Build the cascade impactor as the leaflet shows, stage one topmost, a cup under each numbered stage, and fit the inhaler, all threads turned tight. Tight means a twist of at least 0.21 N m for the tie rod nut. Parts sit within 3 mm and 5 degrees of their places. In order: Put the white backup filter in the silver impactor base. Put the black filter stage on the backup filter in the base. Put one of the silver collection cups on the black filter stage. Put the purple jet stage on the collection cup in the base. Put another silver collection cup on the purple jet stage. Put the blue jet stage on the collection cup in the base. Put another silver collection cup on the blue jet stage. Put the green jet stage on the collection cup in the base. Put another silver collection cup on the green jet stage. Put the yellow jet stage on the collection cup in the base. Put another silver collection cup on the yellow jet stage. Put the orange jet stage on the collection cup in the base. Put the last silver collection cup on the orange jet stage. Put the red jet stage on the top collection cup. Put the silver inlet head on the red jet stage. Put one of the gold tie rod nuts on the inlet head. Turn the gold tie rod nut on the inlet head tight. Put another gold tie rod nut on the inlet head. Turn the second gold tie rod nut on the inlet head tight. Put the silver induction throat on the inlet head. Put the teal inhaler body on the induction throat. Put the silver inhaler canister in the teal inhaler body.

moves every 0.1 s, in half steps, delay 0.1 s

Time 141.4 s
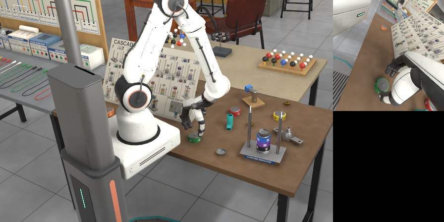C531 R514758631498600496442502581062t522525677i534608678m509608678r486557594l470555584e500599595

R504540500t500512500i499488500m500489500
R500520500t500513500i500488500m500488500
R498506498t500507500i500497500m500489500
Rt500505498m499500499r500500499l500500499
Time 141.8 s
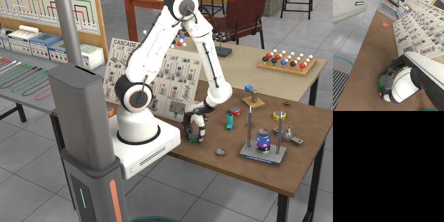C531 R514764631496600493442503581049t522530678i534600679m510600679r486557594l470555584e505603597

Rt501511497i499497498m499499498r500500496l501501497
Rt501515496i499494498m499497497l501501496
Rm500495498r500500496l501501496
Ri499492499m500493499r500500496l501501496
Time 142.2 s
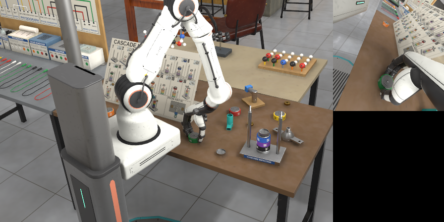C531 R514764631497600494442503581048t522532676i534602678m509601677r486557590l470556581e506603597

Rt501513498r500500496
Rr500501496l501501497
R500488500m500494498r500501496l500501497
R504468500
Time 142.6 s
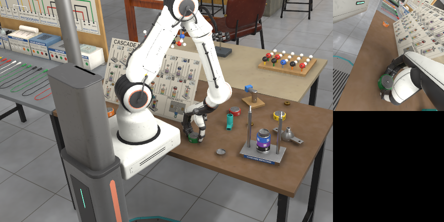C531 R514763631497600494442503581048t521532676i534601678m509601678r486558585l470558577e505602597

R520454497500504500500r500501496l500501497
R550448495500508500500
R575452493500508502500r499501497l500501497
R593454492500508502500
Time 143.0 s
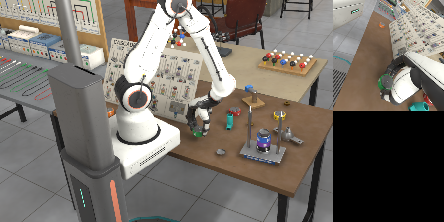C531 R524753630497600495445503584048t521532677i534601678m509601678r486559581l469559573e500598592

R599458491498508500500r499502498
R599458491498508500500
R601460491498508500500
R599462489498508500500
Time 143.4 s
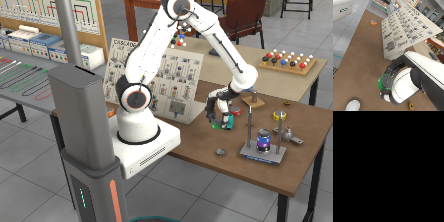C531 R546743628496600495450503587048t521532677i534601678m509601678r485560579l469559572e504600590

R599462485498508500500
R598460480500508498500
R594462468500510498500
R589466454498512498500
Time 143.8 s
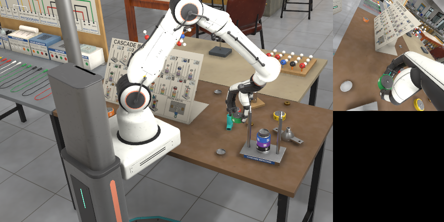C531 R570734622495600495457503590048t521532677i534601678m509601678r485560579l469559572e511605587

R578472437498512498500
R565478424500512498500
R550486413500512498500
R530498410498514500500
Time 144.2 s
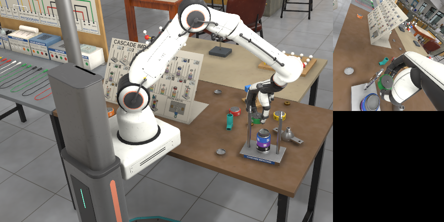C531 R582730607495600496465502594048t521532677i534601678m509601678r485560579l469559572e516608579

R513514427498512500500
R503528458498506498500
R499526482
R496512496
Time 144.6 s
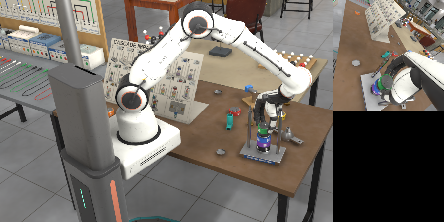C531 R585735596494600496470502595048t521532677i534601678m509601678r485560579l469559572e519611574

hold
hold
hold
hold
R496504502
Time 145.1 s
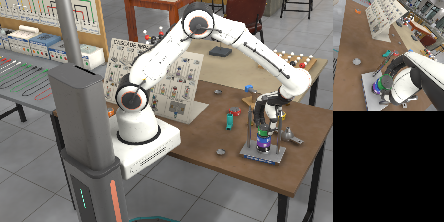C531 R584735596495600495470503595048t521532677i534601678m509601678r485560579l469559572e519611575

R496510502500502500500
R496512502
R498508500
R498506500
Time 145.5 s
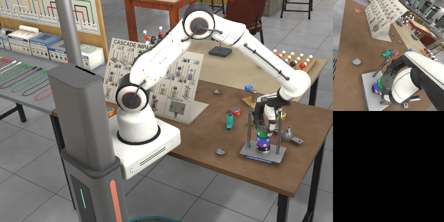C531 R584738596494600495471503596048t521532677i534601678m509601678r485560579l469559572e519611575

R498504500
R498502500
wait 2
R498498500t501507499i499496499m500497499
R498496500t499500500i500499500m500499500
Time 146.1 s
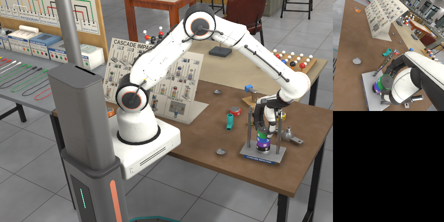C531 R584739596495600495471503596049t521531677i534601678m509601678r485560579l469559572e520612574

Rt500499500i500501500m500501500
R498490500t500499500i500502500m500502500
R498468500t500499500i500503500m500503500
R498448502t500498500i500503500m500503500
R495450516t500497500i500503500m500503500r500499502l500499502
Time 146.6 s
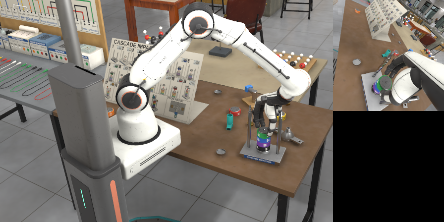C531 R584732597495600495471503596054t521529677i534604678m509604678r485560579l469559572e517609575

R490470533t500504500i500496500m500497500r500497514l501496513
R482488563500500500500t500504500i500498500m500498500l501496512
R476502587t501509499i499496499m500496499r500499508l501498507
R473510598502500500500t500502500i500497500m500497500r500500503l501500502
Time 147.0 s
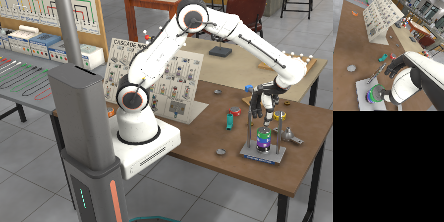C531 R581729609495600495471504596048t521532677i534602678m509602678r486557592l469555584e513606580

R473512600t500503500i500497500m500498500r500500501
R473514600502502498500t500499500i500500501r500500502
R473516602504502496500t500503500i500499500m500499500
R473516604t500499500
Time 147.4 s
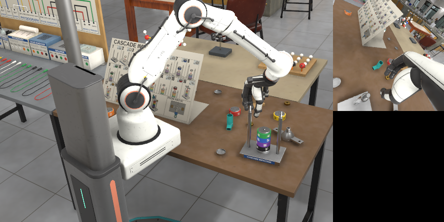C531 R576733632496600495472503596044t522535676i533600678m509600678r486557594l470555584e512606589

R473516602i500499500
R473516602
R473516602504500496500
R473516602
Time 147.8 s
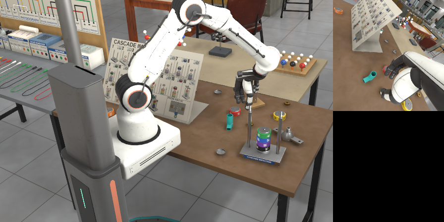C531 R570737654496600496471503596044t522534677i534599678m509599678r486557594l470555584e511607598

R473516602
R475516601504502498500
R475518601
R475516601504502496500
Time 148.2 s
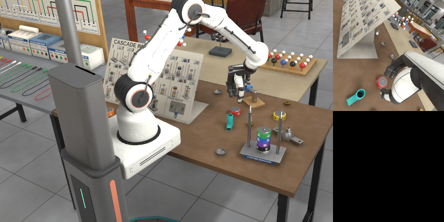C531 R565741677497600496472503596044t521534677i534599678m509599678r486557594l470555584e511611609

R473518602
R473518602
R475516601
R475516601506500496500
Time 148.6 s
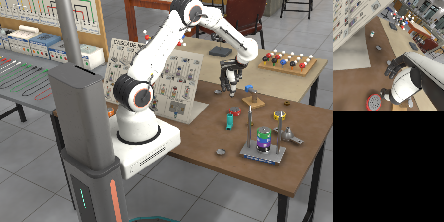C531 R559745703498600497472503596044t521534677i534599678m509599678r486557594l470555584e511617620

R475518601
R475520601
R475520599504502496500
R478524593
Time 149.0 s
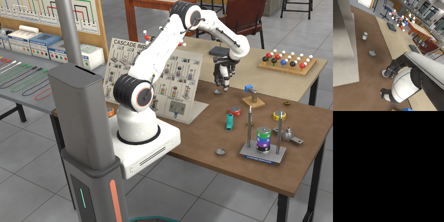C531 R555749722499600497473502596044t521534677i534599678m509599678r486557594l470555584e509626632

R481526581
R489532549
R495534522
R500522504
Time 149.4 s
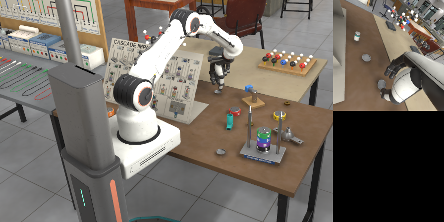C531 R551757734500600498473502596044t521534677i534599678m509599678r486557594l470555584e509635639

hold
hold
hold
hold
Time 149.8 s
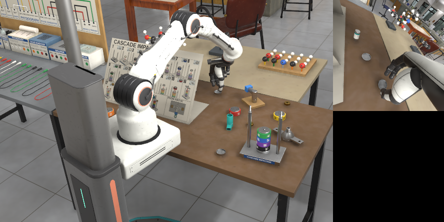C531 R552757735500600499473501596044t521534677i534599678m509599678r486557594l470555584e509636639

hold
hold
R502498496
hold
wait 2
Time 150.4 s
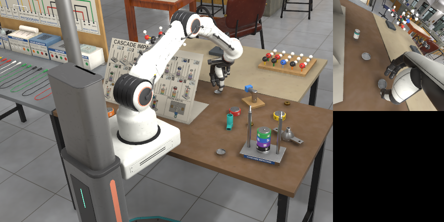C531 R552757734500600499473501596044t521534677i534599678m509599678r486557594l470555584e510636639

R498520498502500500500
R498540498t500502500i500496500m500498500
R498538496t500508500i500491500m500492500
R498522498t500512500i500487500m500489500
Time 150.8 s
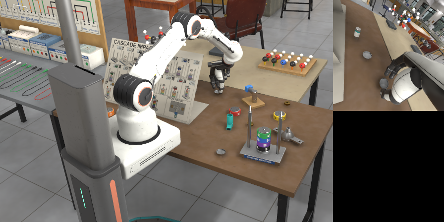C531 R552763734500600500473500596042t522535677i534597678m509598678r486557594l470555584e511639640

R498508498t500511500i500487500m500489500
Rt500501499i500498499m500501500
Rt500505498i499498498m500501499r500500498l500501498
Rt501506498r500500496l501500496
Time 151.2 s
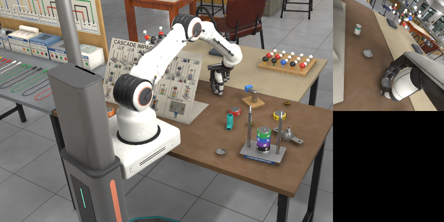C531 R552764735500600500473500596032t521538677i534591679m509592678r486557594l470555584e511640640

Rt501508499i499495499m500497499r500500496l501501496
Rr500500496l501501496
Rr500500496l501501496
hold
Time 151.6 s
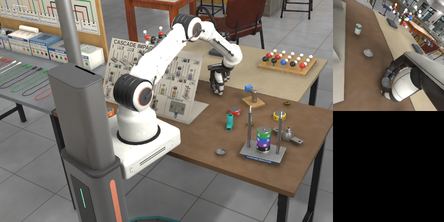C531 R552765734500600500473500596032t521539677i534592679m509592678r486557589l470556579e511640640

Rr500501496l500501497
hold
R500500496
R500484494r500502498l500501499
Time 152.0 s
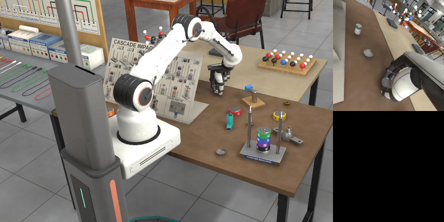C531 R552765734500600500473500596032t521539677i534591679m509592678r486558585l470558576e511640640

R501464486
R509454460
R517456429t501506499m500498500l501499501
R522462407r500500501
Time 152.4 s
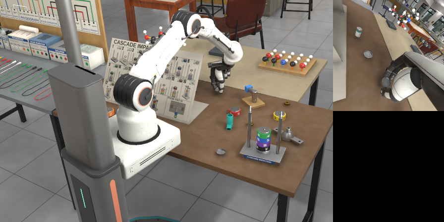C531 R553758728500600500473500596032t521539677i534592679m509592678r486559583l469558575e510631634

R523468397
R523470391498498502500t502507498m500498499
R523470391r499500499l500500499
R525472391l500501499
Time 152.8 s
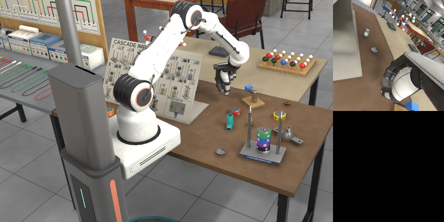C531 R558751707501600501473499596032t522538677i534591679m509592678r486559584l470557576e511619622

R525474391
R523474391
R523472391
R525472391
